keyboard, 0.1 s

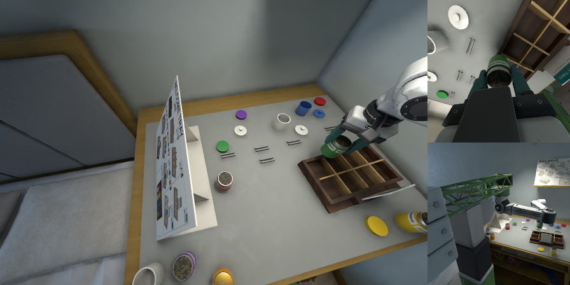R 403 389 239, 0 100 0, 80 0 -60, 53. Base. Head -12 58. Camera 541, 0 85 53, 100 0 0

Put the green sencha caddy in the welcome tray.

> d16 r2 s19 x12
